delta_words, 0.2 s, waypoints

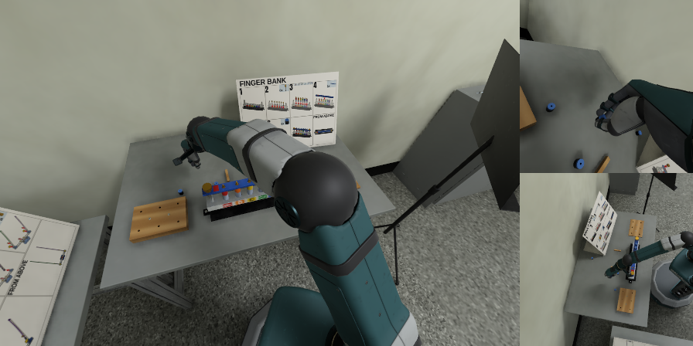R -228 528 486, -1 100 0, -62 -1 78, 5, tips 16 36 124, 24 54 126, 6 58 125. Base. Head 22 50. Camera 1428, 0 77 64, 100 0 0

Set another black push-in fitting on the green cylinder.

R right 49 up 19 near 18 tipnear 1 cw 2 tipright 1 close 5t501511496i498494498m500494497 B500500500
